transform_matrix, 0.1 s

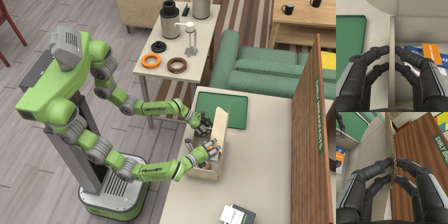R 713 -70 299, 53 80 -28, 55 -8 83, 0, tips 19 -6 145, 18 8 146, -18 5 146, -18 -8 146. L 660 158 82, 76 0 -65, 0 -100 0, 4, tips 19 10 146, 18 -10 146, -18 -10 146, -18 10 146. Base. Camera 771 -825 1477, -21 59 -78, 97 25 -7
right matrix: -0.644 0.550 0.531 0.713 0.593 -0.079 0.801 -0.070 0.483 0.831 -0.276 0.299; gripper: 0.000; thumb: 0.019 -0.006 0.145; index: 0.018 0.008 0.146; middle: -0.018 0.005 0.146; ring: -0.018 -0.008 0.146
left matrix: 0.646 -0.001 0.764 0.660 -0.002 -1.000 0.000 0.158 0.764 -0.002 -0.646 0.082; gripper: 0.004; thumb: 0.019 0.010 0.146; index: 0.018 -0.010 0.146; middle: -0.018 -0.010 0.146; ring: -0.018 0.010 0.146
base: 0.000 0.000 0.000

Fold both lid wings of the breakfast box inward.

right matrix: -0.784 0.235 0.574 0.708 0.589 -0.009 0.808 -0.071 0.195 0.972 -0.131 0.278; thumb: 0.019 0.006 0.139; index: 0.018 -0.017 0.133; middle: -0.018 -0.015 0.134; ring: -0.018 0.017 0.133
left matrix: 0.646 0.000 0.764 0.661 -0.001 -1.000 0.000 0.158 0.764 -0.001 -0.646 0.082; gripper: 0.000; thumb: 0.019 -0.008 0.137; index: 0.018 0.013 0.134; middle: -0.018 0.014 0.134; ring: -0.018 -0.013 0.134
